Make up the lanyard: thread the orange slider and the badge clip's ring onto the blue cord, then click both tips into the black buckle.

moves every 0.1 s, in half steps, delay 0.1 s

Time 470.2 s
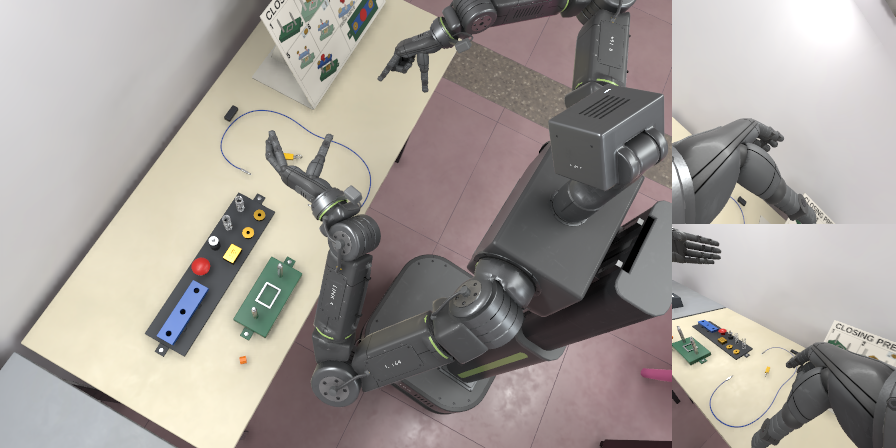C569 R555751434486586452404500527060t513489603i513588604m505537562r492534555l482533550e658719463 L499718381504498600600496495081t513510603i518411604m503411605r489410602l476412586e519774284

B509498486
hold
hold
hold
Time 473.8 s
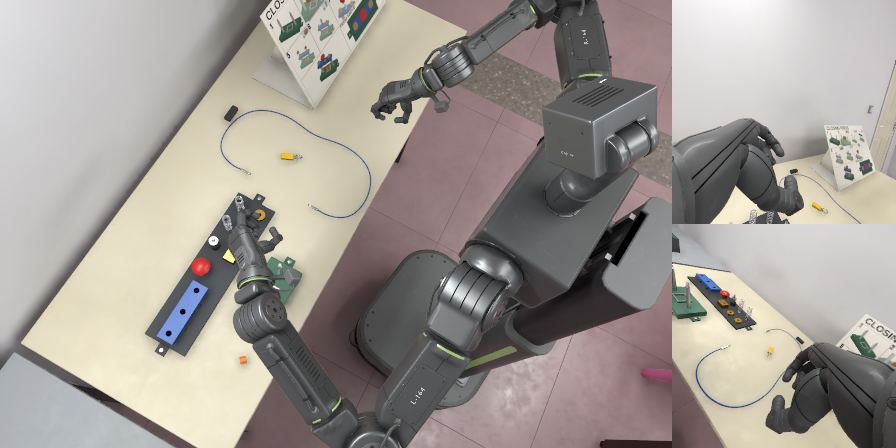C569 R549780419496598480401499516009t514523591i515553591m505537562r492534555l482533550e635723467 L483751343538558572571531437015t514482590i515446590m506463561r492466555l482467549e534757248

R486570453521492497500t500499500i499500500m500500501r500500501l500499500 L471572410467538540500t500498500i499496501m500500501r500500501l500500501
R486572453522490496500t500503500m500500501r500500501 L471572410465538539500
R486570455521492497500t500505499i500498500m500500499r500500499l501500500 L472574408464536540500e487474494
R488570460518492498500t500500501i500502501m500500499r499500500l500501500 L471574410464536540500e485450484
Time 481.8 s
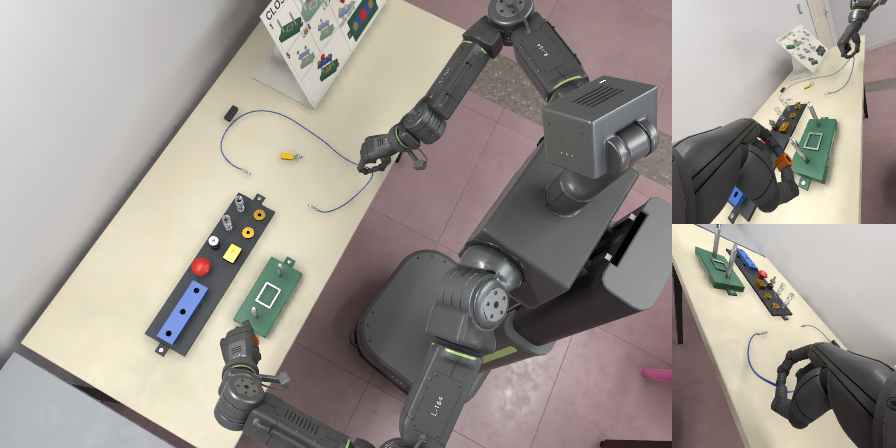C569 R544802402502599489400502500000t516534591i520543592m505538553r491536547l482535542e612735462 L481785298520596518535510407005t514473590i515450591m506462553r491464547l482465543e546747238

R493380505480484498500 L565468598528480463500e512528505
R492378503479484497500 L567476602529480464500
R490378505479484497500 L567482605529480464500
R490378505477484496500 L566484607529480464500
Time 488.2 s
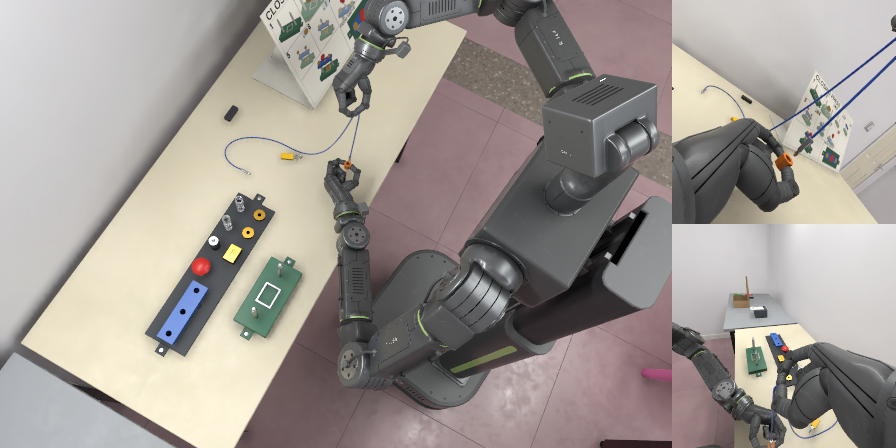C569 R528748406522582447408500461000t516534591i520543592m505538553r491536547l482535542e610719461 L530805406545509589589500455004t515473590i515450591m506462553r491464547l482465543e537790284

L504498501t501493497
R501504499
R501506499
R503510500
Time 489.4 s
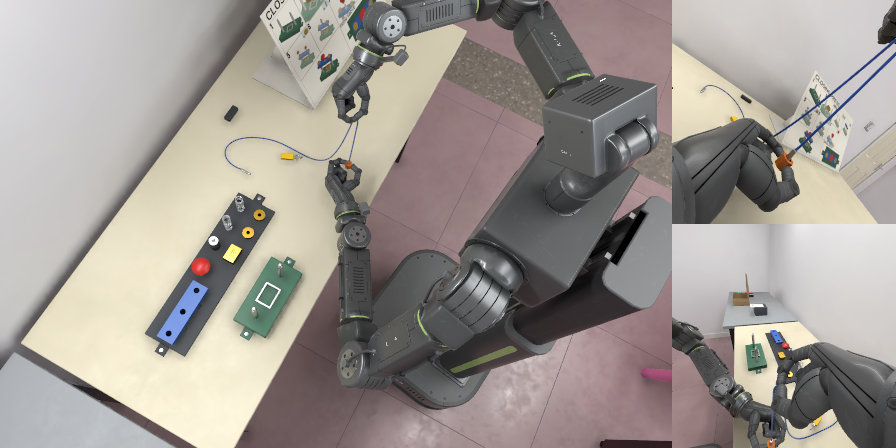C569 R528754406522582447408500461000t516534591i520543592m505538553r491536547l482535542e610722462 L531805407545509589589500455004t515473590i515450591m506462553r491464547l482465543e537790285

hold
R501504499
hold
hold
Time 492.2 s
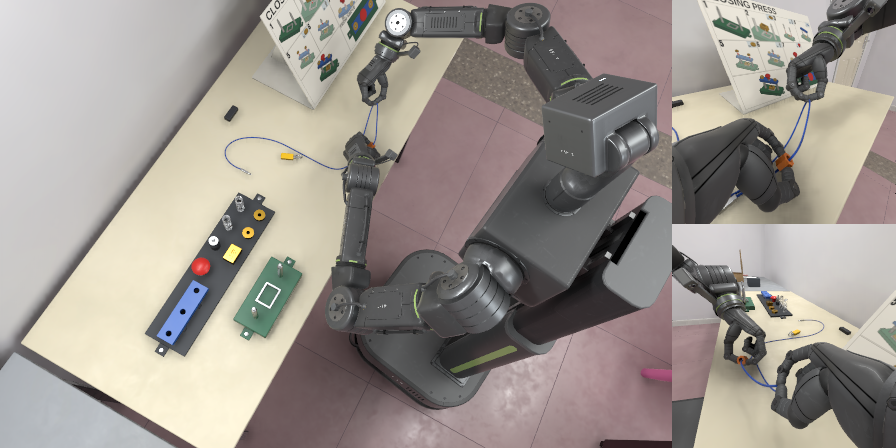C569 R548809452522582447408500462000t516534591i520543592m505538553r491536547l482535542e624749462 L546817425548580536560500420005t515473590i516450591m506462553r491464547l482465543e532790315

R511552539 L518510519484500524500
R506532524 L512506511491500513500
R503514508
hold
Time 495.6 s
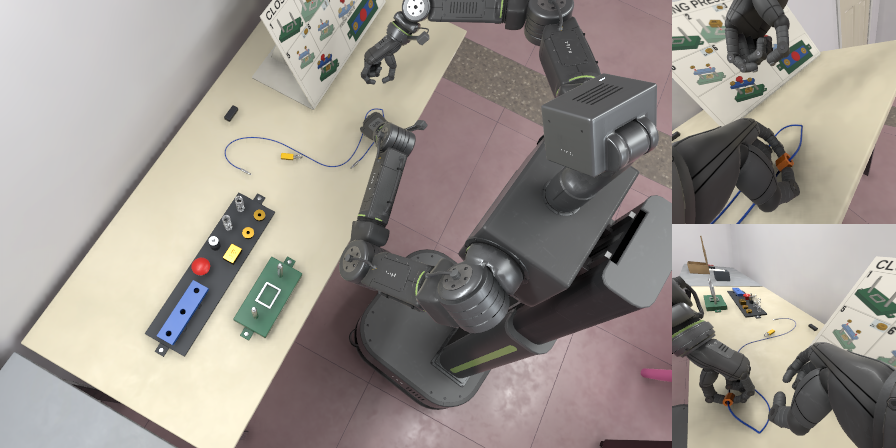C569 R549794457508586450401503490007t514526591i515553591m505537562r492534555l482533550e639736466 L554820439520597514560500420005t515473590i516450591m506462553r491464547l482465543e539785342

R510452471511546499500 L503512505498500506500
R510452471511546499500
R510452471511546499500
R508452473514546499500
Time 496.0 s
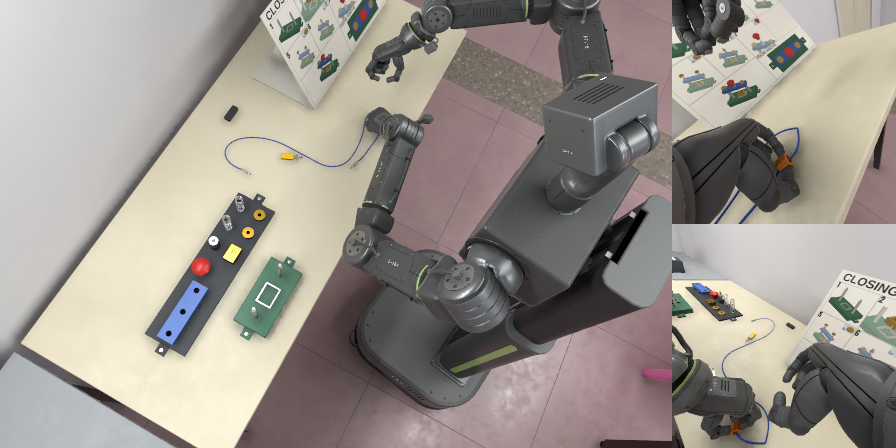C569 R550786453495590457402503517007t514526591i515553591m505537562r492534555l482533550e648729466 L554822441516598512560500420005t515473590i516450591m506462553r491464547l482465543e539784344

R508452473514546499500
R507454474513544501500
R505462480510536501500
R502472486507526501500
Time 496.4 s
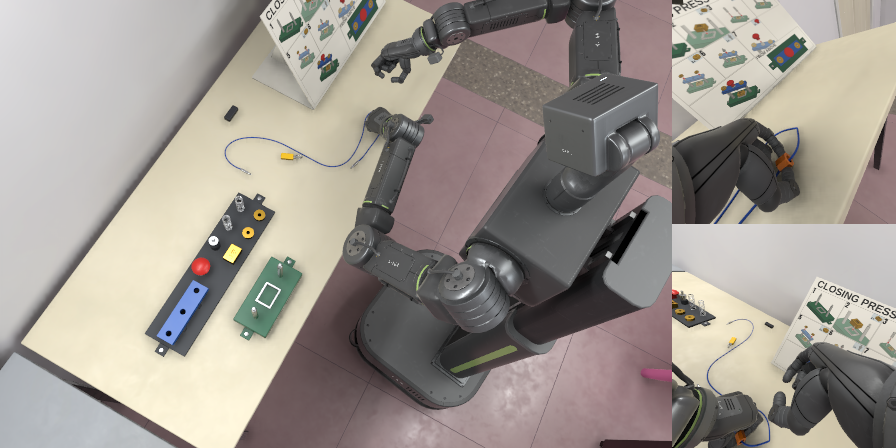C569 R551780450487593466408502539007t514526591i515553591m505537562r492534555l482533550e652725466 L554822441516598512560500420005t515473590i516450591m506462553r491464547l482465543e540784344

R502484491
hold
R501498496500502500500
hold
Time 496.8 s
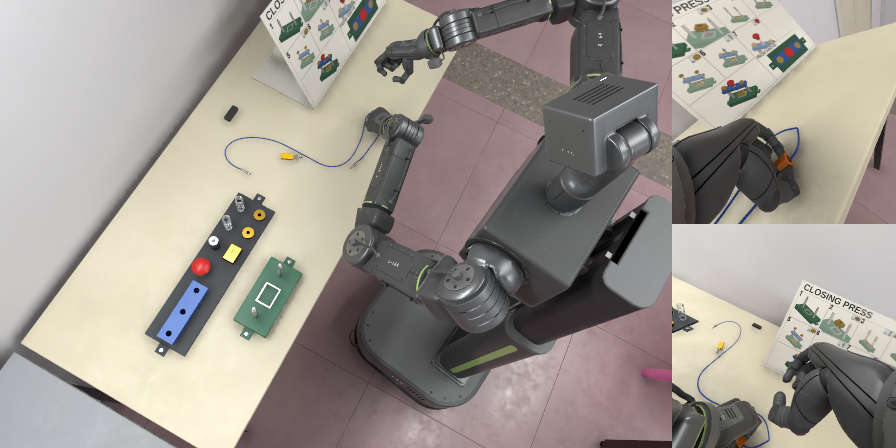C569 R551776448483594470413500550007t514526591i515553591m505537562r492534555l482533550e653725466 L554822441516598512560500420005t515473590i516450591m506462553r491464547l482465543e540784344

hold
hold
Lt500494498i500506497
Lt500498499i500502499
R501498499 Lt500501500i500499500
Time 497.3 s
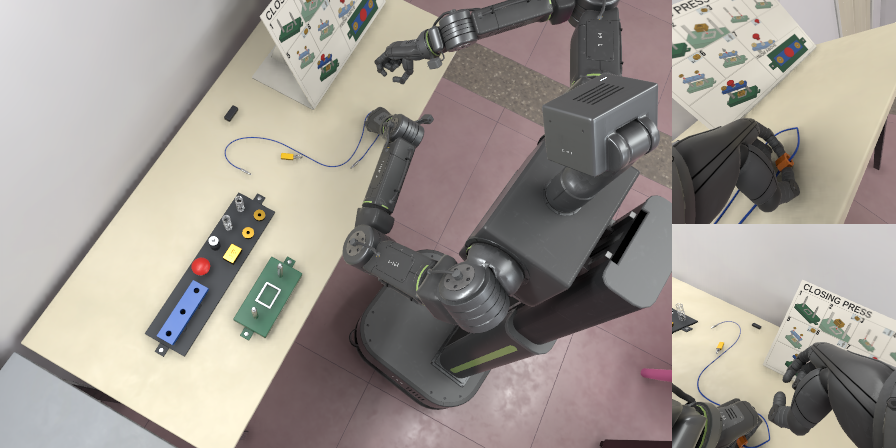C569 R551776448482594470413500550007t514526591i515553591m505537562r492534555l482533550e652725466 L554822441516598512560500420005t515474590i516450591m506462553r491464547l482465543e539784344

Lt500501500
Lt500502500i500499500
R500498497 Lt500503500i500498500
Lt500505500i500494500m500500501r500500501l500501501
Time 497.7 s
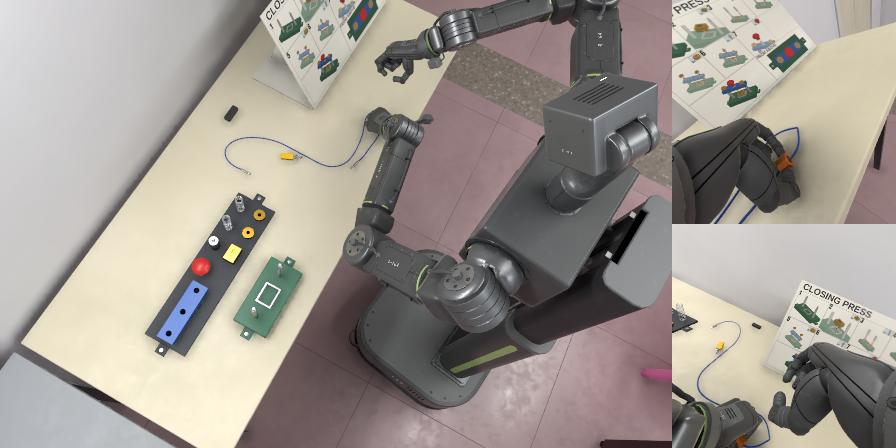C569 R551776448483594470413500550007t514526591i515553591m505537562r492534555l482533550e653725466 L554822441516598512560500420008t515476590i516448592m506462553r491464547l482465543e539784344

Li499494500m500501505r500501504l500500502
Lt500501500m500502506r500501503l500501503
Lm500501506r500501505l501502503
Lm500500505l501502504
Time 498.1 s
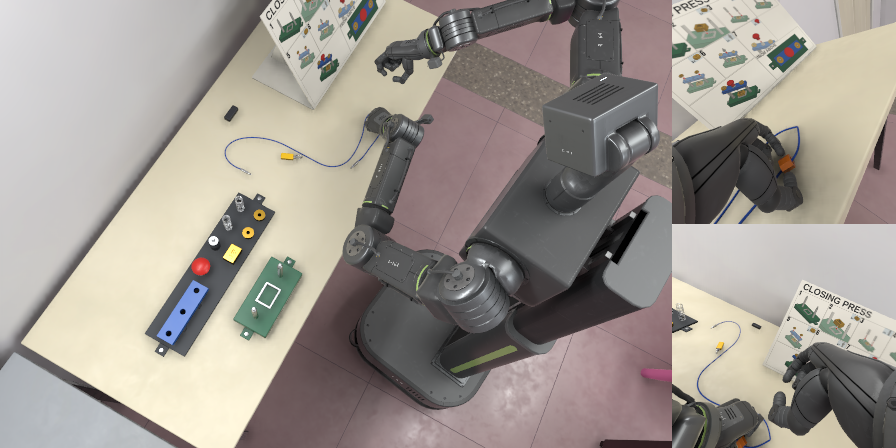C569 R551776448482594470413500550007t514526591i515553591m505537562r492534555l482533550e653725466 L554822441516598512560500420014t515480590i515443592m506463557r491465550l481465545e539784344

Lr500501504
L500496497r500500502l500500503
L501484496504500501500r500500502
L498470493510500504500
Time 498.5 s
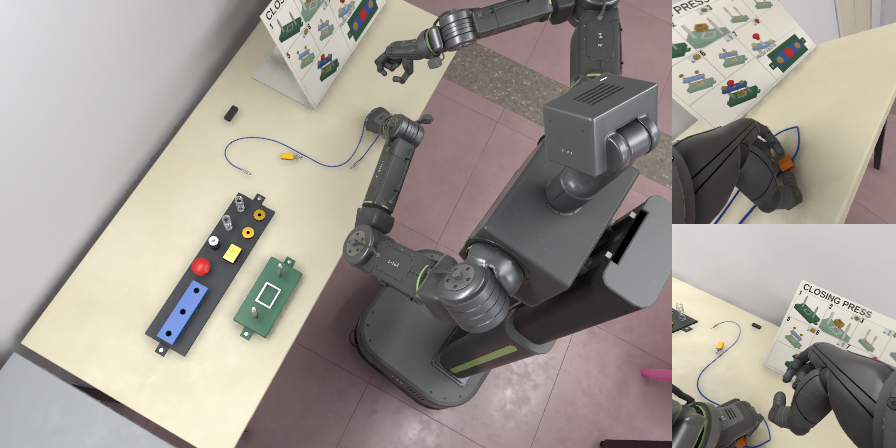C569 R551776448482594470413500550007t514526591i515553591m505537562r492534555l482533550e653725466 L554822441516598512560500420013t514479590i515442592m506464562r491466554l482467549e539784344

L487456475516506512500
L470450452521514519500
L453456429524522527500e434500409
L440466411525528533500e424492387
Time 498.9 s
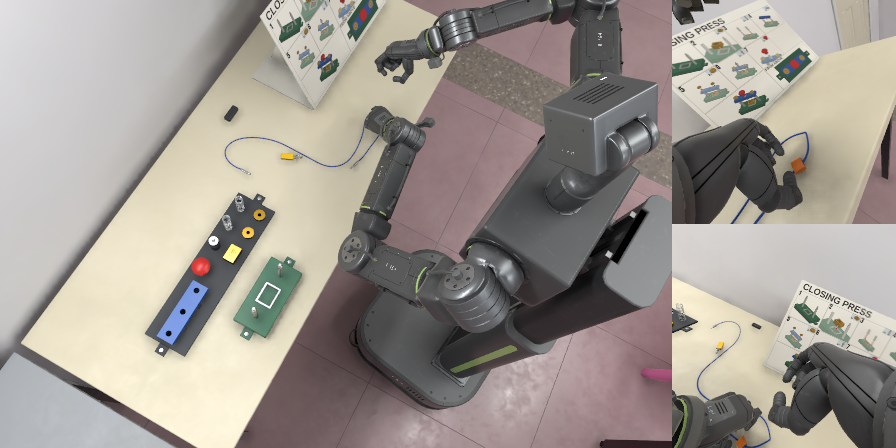C569 R551776448482594470413500550007t514526591i515553591m505537562r492534555l482533550e653725466 L552816438511597520557510419013t515479590i515442592m506463562r491466556l482467550e536785339

L432476402520532531500e421480376
L430482398513534528500e422466377
L428486398500534521500
L426490399487534515500
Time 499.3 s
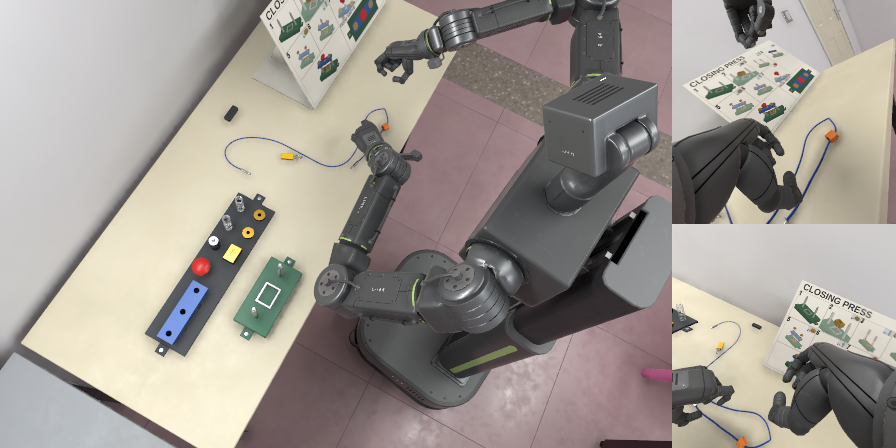C569 R551776448482594470413500550007t514526591i515553591m505537562r492534555l482533550e653725466 L540811421497595531536530412013t515479590i515442592m506463562r491466556l482467550e520780314

L429494405475534507500
L431496412468532503500
L436496419464528498500
L442498427464526498500
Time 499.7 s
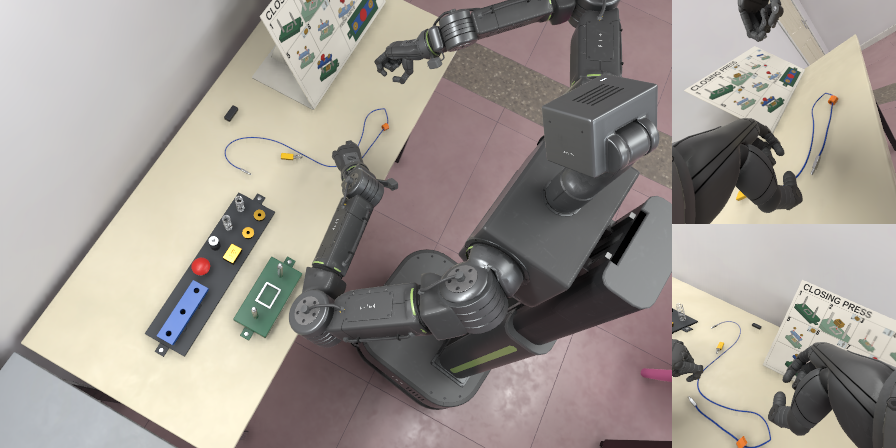C569 R551776448482594470413500550007t514526591i515553591m505537562r492534555l482533550e653725466 L528810405497598518517518403013t515479590i515442592m506463562r491466556l482467550e509766302

L453498442470520497500
L466498459477516498500e477452490
L482498476e487470496
hold
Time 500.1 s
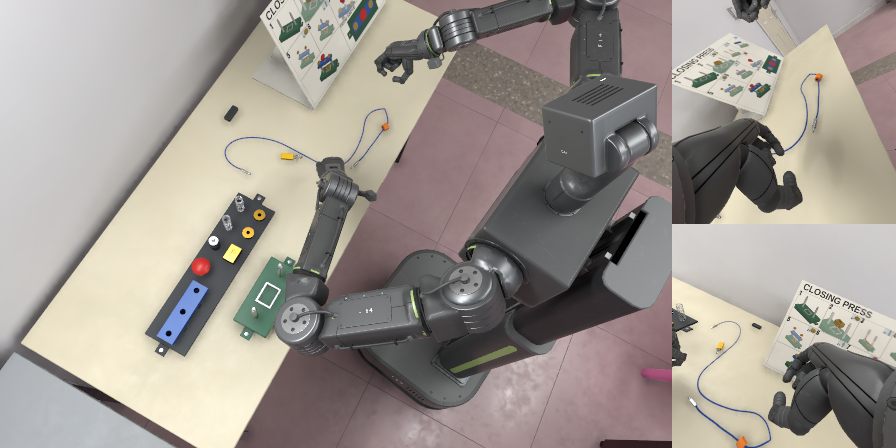C569 R551776448483594470413500550007t514526591i515553591m505537562r492534555l482533550e653725466 L520810395500600502505502400013t515479590i515442592m506463562r491466556l482467550e504758298

hold
L500500497499500499500
hold
hold
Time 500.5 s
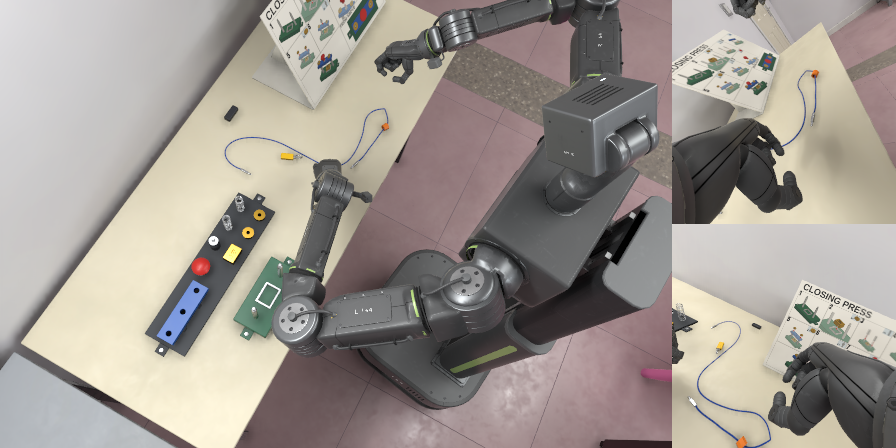C569 R551776448483594470413500550007t514526591i515553591m505537562r492534555l482533550e653725466 L519810394500600500505500400013t515479590i515442592m506463562r491466556l482467550e504757298

hold
B501500500
B507503497
B518509491
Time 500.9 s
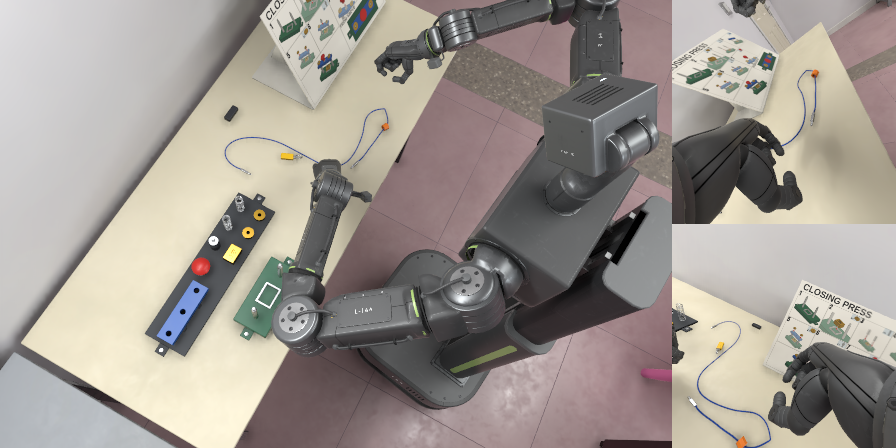C569 R551776448482594470414500550007t514526591i515553591m505537562r492534555l482533550e652725466 L519809394500600500504500400013t515479590i515442592m506463562r491466556l482467550e503757299

B530515484
B541520479
B548523476
B550524475
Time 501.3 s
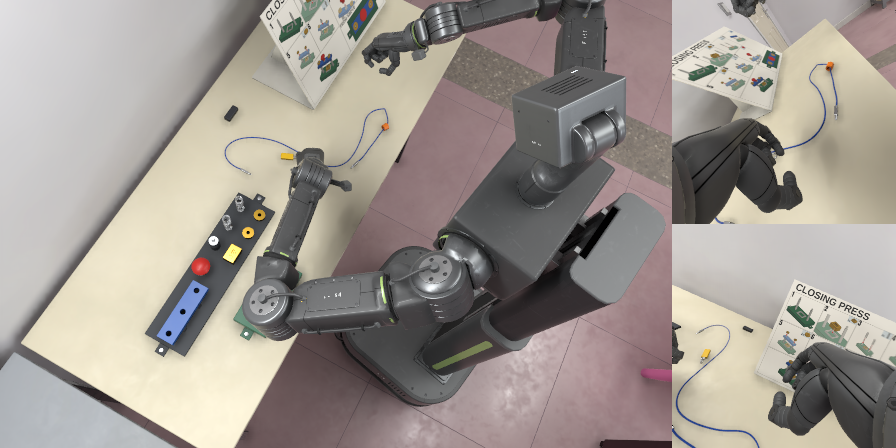C569 R539776456481594471417500555007t514526591i515553591m505537562r492534555l482533550e641725468 L504810404500600500498500400013t515479590i515442592m506463562r491466556l482467550e483757310

L503498500 B548523476
B542521478
B534517483
B523511489
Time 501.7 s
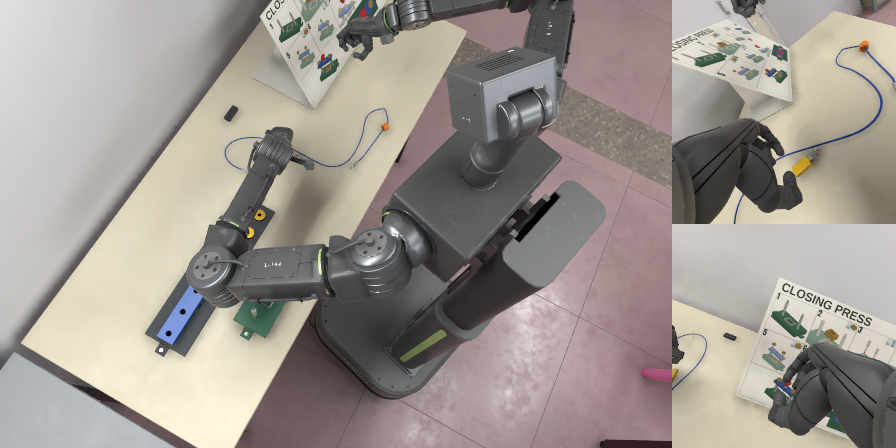C569 R527776465479594472420500560007t514526591i515553591m505537562r492534555l482533550e632725470 L489810415501600500492500400013t515479590i515442592m506463562r491466556l482467550e465757321

B510505495
hold
hold
hold
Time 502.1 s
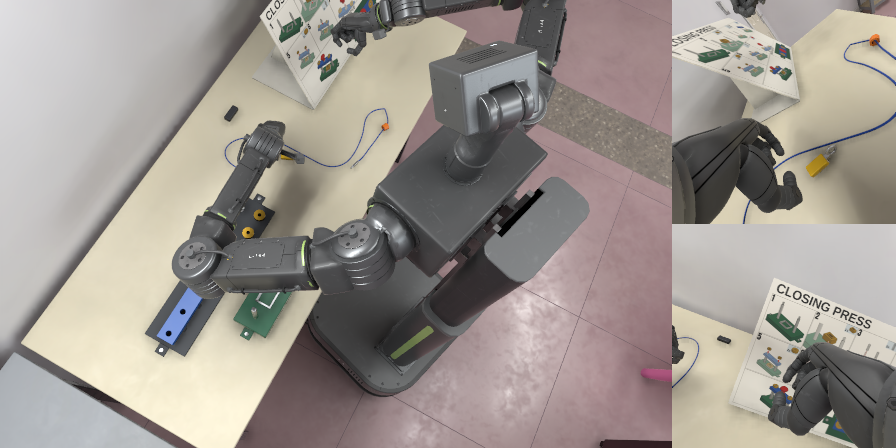C569 R526776467478594473421500561007t514526591i515553591m505537562r492534555l482533550e629725470 L487809417500600500491500400013t515479590i515442592m506463562r491466556l482467550e458757325

hold
hold
hold
hold
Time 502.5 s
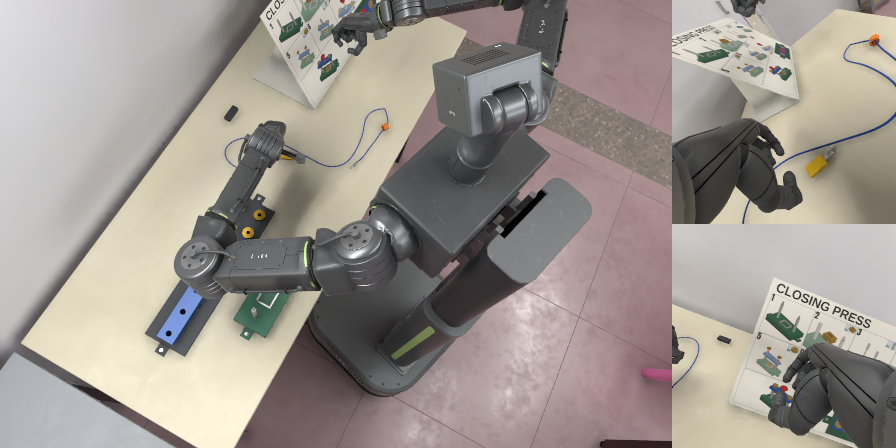C569 R525776467479594473421500561007t514526591i515553591m505537562r492534555l482533550e628725470 L486810418500600500491500400013t515479590i515442592m506463562r491466556l482467550e458757325

hold
hold
hold
L507508498500498500500
